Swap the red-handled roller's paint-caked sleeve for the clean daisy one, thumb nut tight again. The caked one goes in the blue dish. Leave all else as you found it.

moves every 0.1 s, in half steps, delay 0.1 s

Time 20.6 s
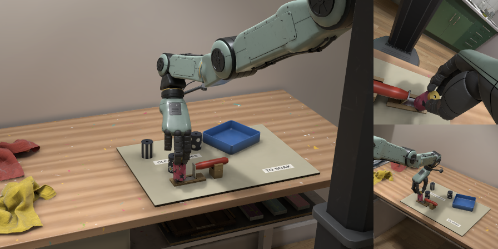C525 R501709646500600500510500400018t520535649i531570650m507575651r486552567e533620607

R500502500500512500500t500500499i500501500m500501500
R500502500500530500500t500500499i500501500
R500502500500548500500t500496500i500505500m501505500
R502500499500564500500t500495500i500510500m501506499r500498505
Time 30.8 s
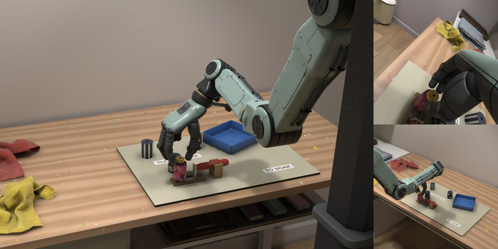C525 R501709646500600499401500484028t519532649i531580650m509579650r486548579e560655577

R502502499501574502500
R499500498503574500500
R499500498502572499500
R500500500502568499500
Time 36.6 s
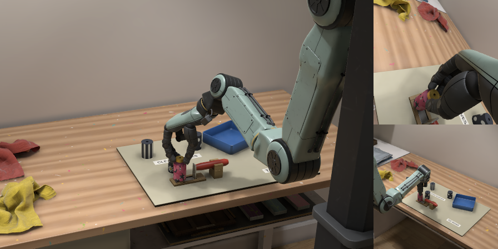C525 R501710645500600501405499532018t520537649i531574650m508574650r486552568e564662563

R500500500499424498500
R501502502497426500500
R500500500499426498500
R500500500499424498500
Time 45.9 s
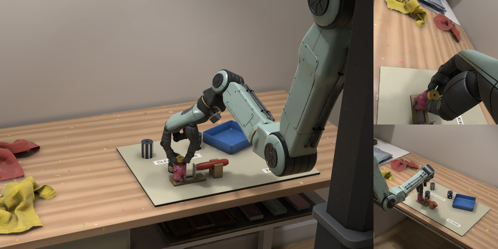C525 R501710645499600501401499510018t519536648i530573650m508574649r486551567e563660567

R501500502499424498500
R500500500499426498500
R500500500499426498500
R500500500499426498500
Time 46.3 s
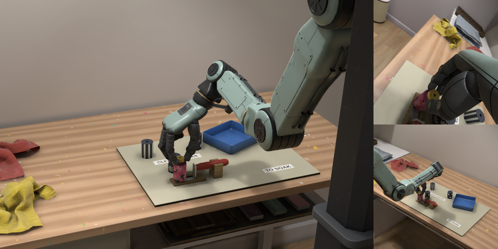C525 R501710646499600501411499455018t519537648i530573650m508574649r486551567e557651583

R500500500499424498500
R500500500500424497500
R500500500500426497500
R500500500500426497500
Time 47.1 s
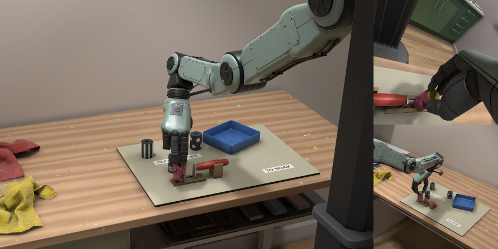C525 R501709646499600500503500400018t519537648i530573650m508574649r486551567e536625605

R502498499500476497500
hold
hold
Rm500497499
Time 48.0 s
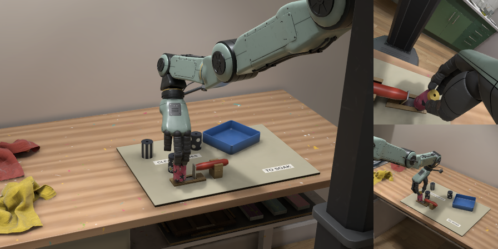C525 R501709645500600500505500400021t519535649i531574650m508575650r486551567e536624605

R500500500500556500500t500498500i500502500m500502500
R500500500500568500500t500496500i500504500m500503500
R502500499500574500500t500498500i500503500
R502502499498576501500i500503500m500502500r500498505
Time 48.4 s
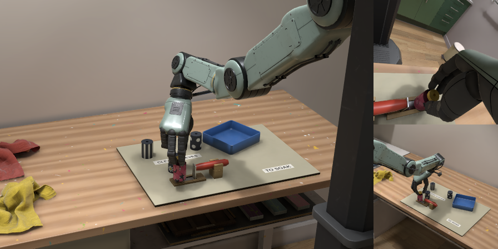C525 R501709646501600500461501408027t519532649i531577650m508578650r486551567e546637598

R502502499500576503500t500501500r500498506
R500500500501574502500r500499506
R500500500501574502500r500499507
R500502500501574502500r500499506
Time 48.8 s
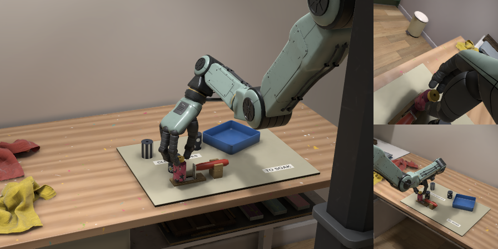C525 R501709646500600500417500444028t519532649i531579650m509579650r486549574e556650585

R502502499500576500500r500499505
R500500500500576500500r500500502
R500502500501574502500
R500502500501572502500
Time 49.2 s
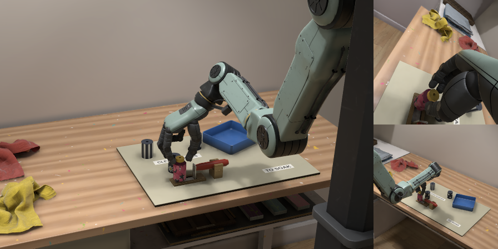C525 R501709646500600500400500506028t519533649i531579650m509579650r487548579e562659569

R499502498500572500500
R500500500502570499500
R500500500502564499500
R500502500502562499500
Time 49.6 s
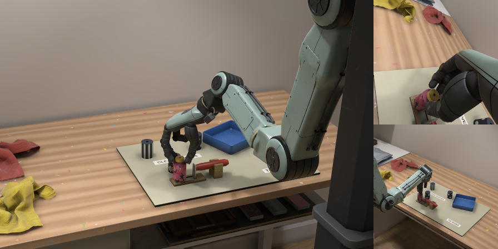C525 R502709646500600499413500550028t519533649i531579650m509579650r487548579e565663556

R500502500502560499500
R500502500502558499500
R499500498502558499500
R497500500502558499500
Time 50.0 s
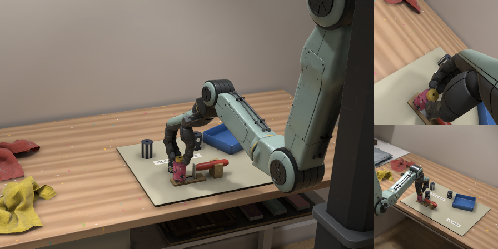C525 R502709645500600499445500583028t519533649i531579650m509579650r487548579e566665549

R498500501502558499500
R500502500500558500500
R500502500500560500500
R500500500500564500500
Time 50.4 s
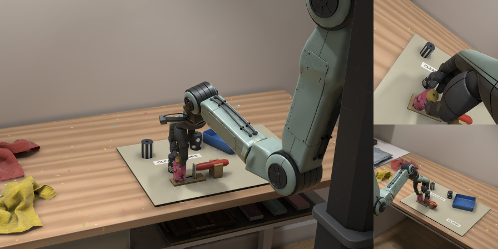C525 R502709646499600500492500600028t519533649i531579650m509579650r487548579e563664549

R497500500499568498500
R497500500499572498500
R498500501500574497500
R500500500499574498500
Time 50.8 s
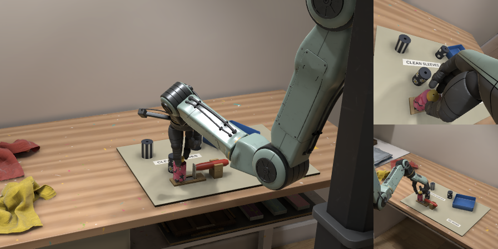C525 R501709646499600500538500592028t519533649i531579650m509579650r487548579e553661556

R500500500499574498500
R500500500499574498500
R500500500497574500500
R499500498497576500500
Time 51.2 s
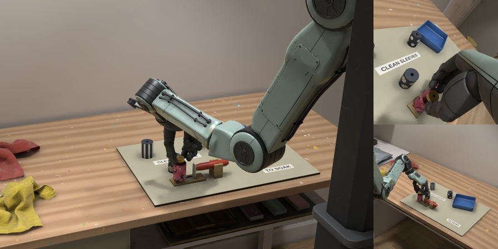C525 R502709646499600501582500558028t519533649i531579650m509579650r487548579e541654566

R500500500497564500500
R500498500497544500500
R500498500497524500500
R500498500499510498500
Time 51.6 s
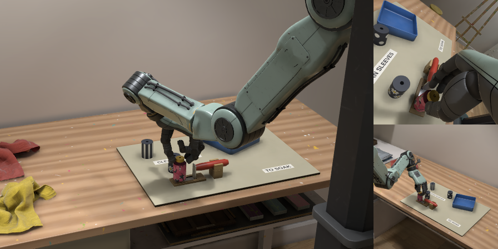C525 R501709646499600501598500519028t519533649i531579650m509579650r487548579e533647575

hold
hold
Ri500499500
Rt500504500i500495500m500496500
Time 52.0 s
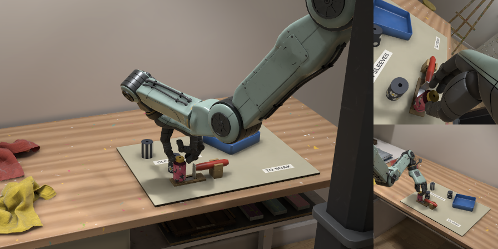C525 R501709646500600501599500517027t519533649i531579650m509579650r487548579e533647575

Rt500505500i500494500m500495500
Rt500505500i500494500m500495500
R500502500498498501500t500499500i500494500m500495500
Rt500501500i500498500m500499500
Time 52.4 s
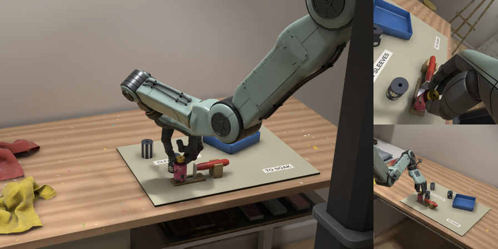C525 R501709646500600500598500518019t519535649i531573651m509574650r487548579e533647575

R500500500500492500500t501506499i499497499m500499499r500500499
R500500500500474500500t501511497i499497498m499498498r500500496
R500502500500456500500t501511497
R502500499502440499500i499494498m500496499r500500496
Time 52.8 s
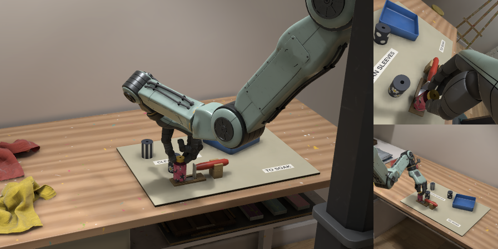C525 R501709646500600499593501536017t520537648i531573650m508574649r487548576e536651571

R502500499503430500500r500500497
R502500499501426502500r500500497
R500500500500426500500r500501497
R501500502500426500500
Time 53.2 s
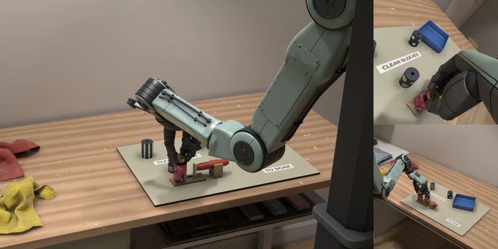C525 R501709645500600500561500579017t520537648i531573650m508574650r487549572e548659559

R501500502501426502500t500509498r500501497
R500500500501426502500
R500500500501428502500r500501497
R500500500500434503500
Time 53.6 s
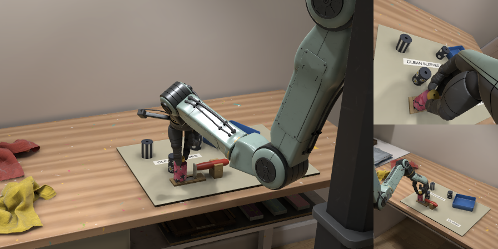C525 R501709645501600500509500600017t520537649i531573650m508573650r486550569e559664551

R500500500500438503500
R500500500501438502500r500501499
R500500500501440502500
R501500502500442503500
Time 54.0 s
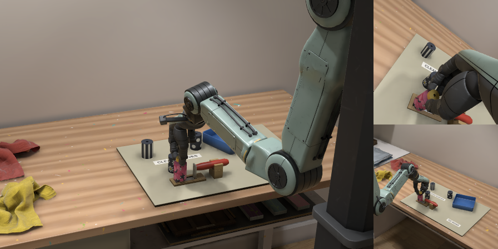C525 R501709645500600500463500593017t520537649i531573650m508573650r486551567e565665549

R501500502498442501500
R500500500500442500500
R500500500500442500500
R498500501500440500500
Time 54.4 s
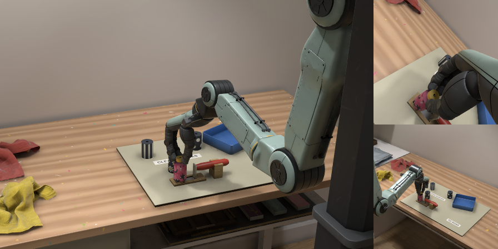C525 R501709645500600500427500568017t520537649i531573650m508573650r486551567e566664552

R500500500500438500500
R501500502498434501500
R501502502497428500500
R501502502499426498500
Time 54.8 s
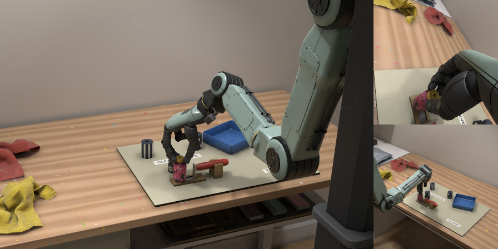C525 R501709645500600500403500524017t520537649i531573650m508573650r486551567e564661563

R500500500500426500500t499510498
R500500500500426500500
R500500500499426498500
R500500500499424498500
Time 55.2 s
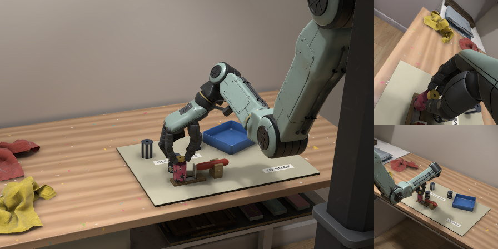C525 R501709646499600501405500468017t519537649i531573650m508574650r486551567e559654579

R500500500499424498500
R500500500497426497500
R500500500497426497500
R500500500499424498500
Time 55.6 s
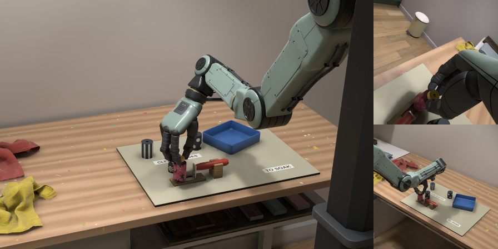C525 R501709646499600500437500422017t519537649i531573650m508574650r486551567e550642594

R499500498500424497500
R499500498500424497500
R502500499500426497500
R502500499500438497500
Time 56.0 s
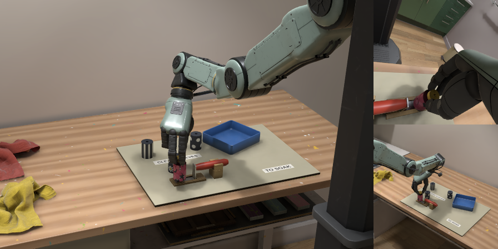C525 R501709646498600500489500401017t519537649i531573650m508574650r486551567e539627604

R499500498500456497500
R500500500500476497500
R502500499
hold
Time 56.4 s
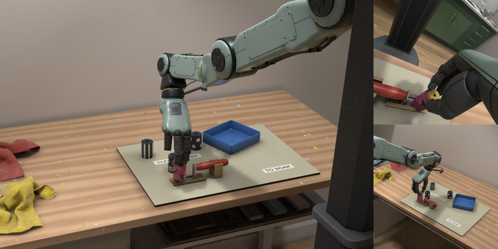C525 R501709646499600500510500401017t519537649i531573650m508574650r486551567e534621607

hold
Rt500509498i500496499
Rt500504499i500498500m500499500
R500500500500502500500t500499500i499500500m500501500
R500500500500508500500i499500500
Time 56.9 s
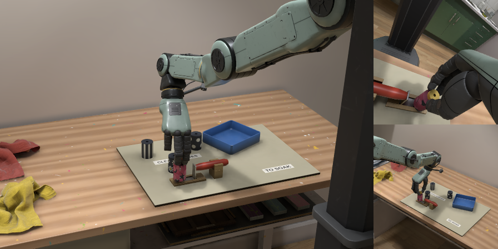C525 R501709645500600500509500400019t519536649i531573651m508574650r486551567e534621607

R500500500500522500500t500499500i500501500
R500502500500540500500m500501500
R502502499500558500500t500498500i500502500m500502500
R502500499500570500500t500495500i500506499m500505500r500499502
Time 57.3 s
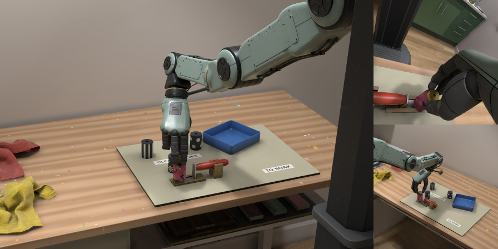C525 R501709646500600500480500402022t518534649i531575651m508576650r486551567e540629603

R500500500500574500500t501497500i500506499r500498506
R500502500501574502500t501499500i500504500m500502500r500497508
R500502500501574502500i500501500r500498508
R502500499500576500500t500501500r500500506
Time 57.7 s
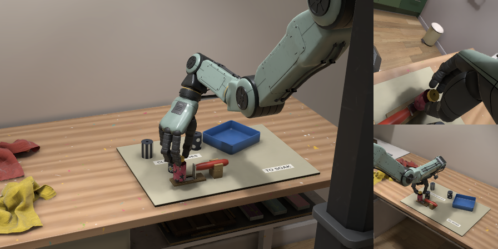C525 R501709646501600500426501433029t519532649i531580650m508580650r487548577e551644592

R502500499500576503500i500499500r500500504
R500502500501574502500
R500502500500574500500
R500500500501574502500
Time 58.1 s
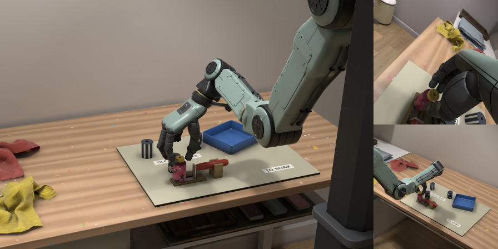C525 R501709646500600500403500477028t519532649i531580650m508580650r487548579e560655577

R500502500501574502500
R500500500500574500500
R499500498502572499500
R500502500503568500500
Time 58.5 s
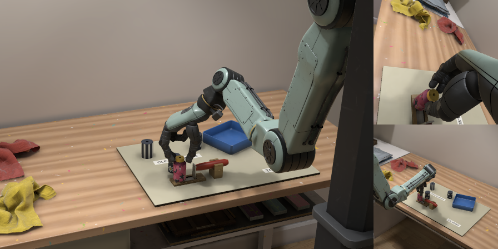C525 R501709645500600499408500539028t519532649i531579650m508580650r487548579e564662562

R500502500503564500500
R500502500502562499500
R500502500502560499500
R500500500500560500500
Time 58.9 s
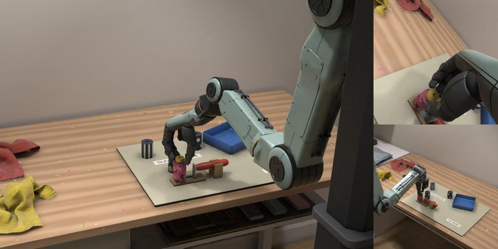C525 R502709646500600500431500573028t519532649i531579650m508580650r487548579e566664552

R499500498500558500500
R497500500502558499500
R500502500502558499500
R500502500502558499500
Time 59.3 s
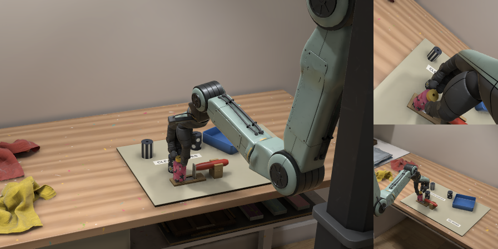C525 R502709646499600500470500595028t519532649i531579650m508580650r487548579e565665549

R500500500499560498500
R497500500499564498500
R497500500500568500500
R500500500500570500500
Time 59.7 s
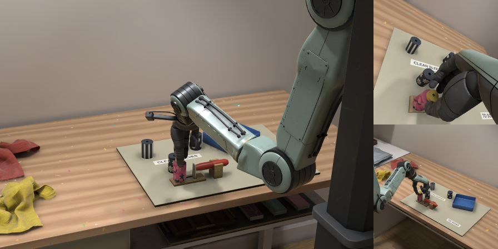C525 R501709645499600501524500597028t519532649i531579650m508580650r487548579e559663552

R500500500499574498500
R498500501499576498500
R498500501499574498500
R497500500497574497500
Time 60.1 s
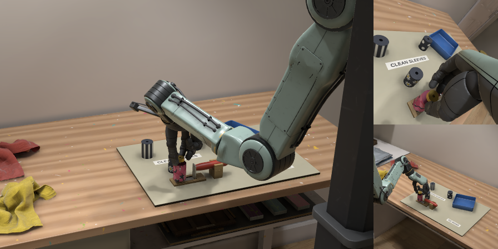C525 R501709646499600501568500574028t519532649i531579650m508580650r487548579e547659560

R500500500496576498500
R500500500497574500500
R500498500497562500500
R500496500497544500500
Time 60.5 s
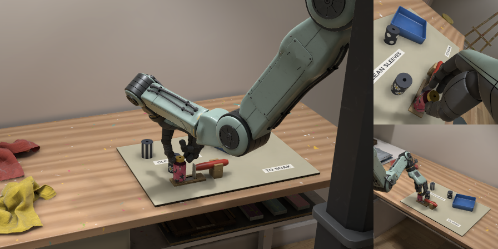C525 R501709646499600501596500529028t519532649i531579650m508580650r487548579e535650572

R500498500499526498500
hold
hold
R502498499498500501500
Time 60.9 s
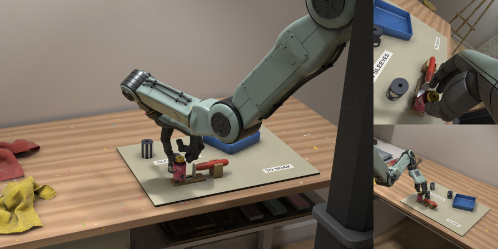C525 R501709646500600500598500517028t519532649i531579650m508580650r487548579e533647575

hold
R500500500t500502500
Rt500505500i500496500m500496500
Rt500506500i500495500m500495500
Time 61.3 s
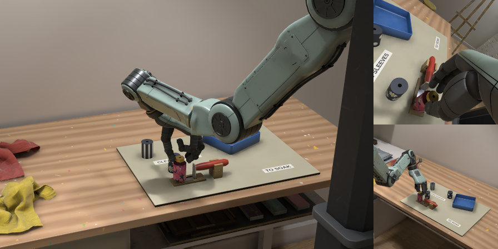C525 R501709646500600500599500517024t519535649i531577650m508577650r487548579e533647575

Rt500501500i500495500m500495500
Ri500495500m500495500
R500502500500498500500t500502499i500499500m500499500
R500502500500496500500t501508498i500499499m500499499
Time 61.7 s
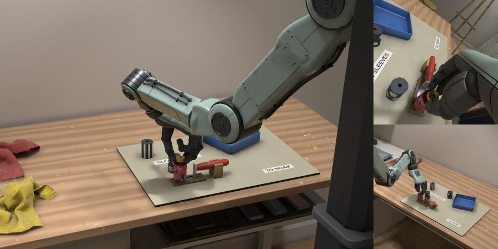C525 R501709646500600500598500518020t519535649i531573650m509574650r487548579e533647575

R500500500500482500500t501513497i499498499m499498498r500500497
R500500500500464500500t501514497i499495499m499495498r500500496
R502500499500446500500i499494498
R502500499500434500500r500500497
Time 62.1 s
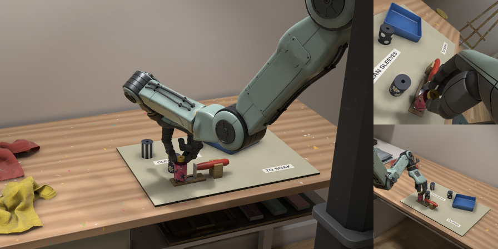C525 R501709646500600499591500542017t520538649i531574650m508575650r487548576e538652569

R502500499501428502500r500500497
R500500500501426502500r500500497
R501500502503426500500r500501497
R501500502503426500500t500511497r500501497
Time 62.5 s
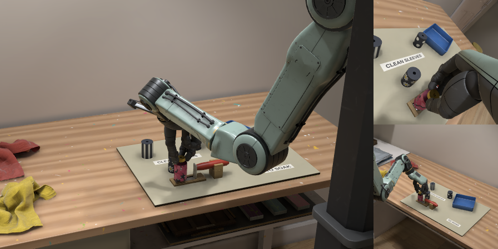C525 R501709646500600500554500584017t520538649i531574650m508574650r487549572e550660558

R500500500501426502500
R500500500501428502500r500501497
R501500502501432502500
R501500502500434503500
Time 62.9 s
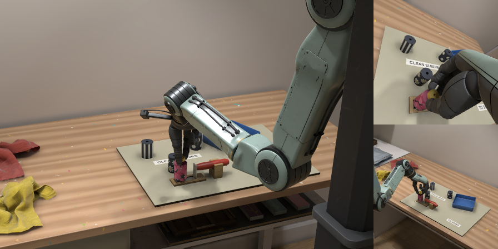C525 R501709645501600500496500600017t520538649i531574650m508574650r487550568e561664551

R500500500500436503500r500502499
R500500500501440502500
R498500501500442500500
R500500500498442501500
